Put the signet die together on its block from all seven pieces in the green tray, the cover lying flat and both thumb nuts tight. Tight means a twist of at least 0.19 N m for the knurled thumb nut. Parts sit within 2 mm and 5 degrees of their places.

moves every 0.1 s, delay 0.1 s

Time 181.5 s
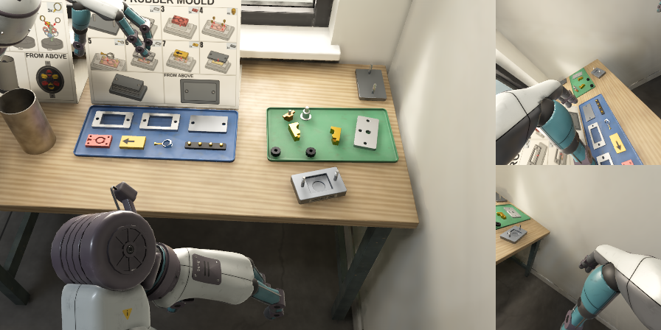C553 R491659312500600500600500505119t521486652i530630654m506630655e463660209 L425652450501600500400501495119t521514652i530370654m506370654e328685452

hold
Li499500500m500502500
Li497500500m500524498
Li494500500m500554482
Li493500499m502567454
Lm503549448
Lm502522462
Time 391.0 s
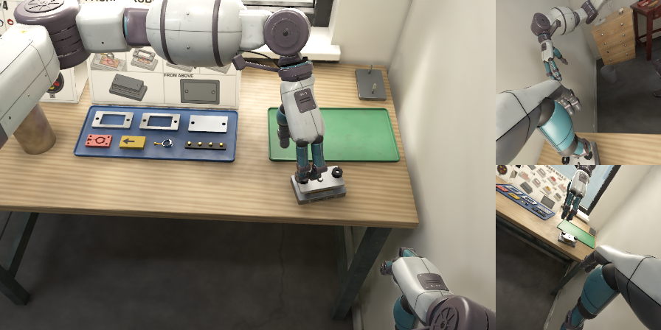C553 R563680318500600500509500600119t521486652i530630654m506630655e511651195 L525675393500600500459500591070t521487654i534397655m509397655e407628431

hold
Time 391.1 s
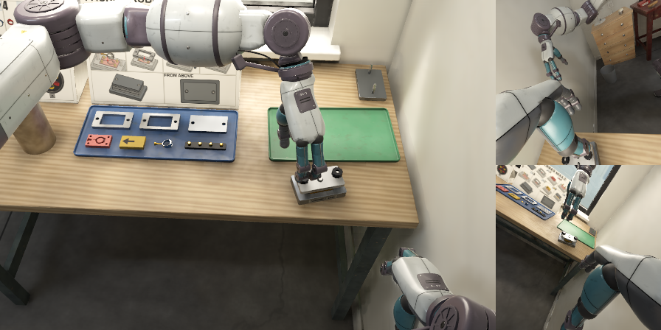C553 R563680318500600500509500600119t521486652i530630654m506630655e511651195 L525675393500600500459500591070t521487654i534397655m509397655e407628431

done
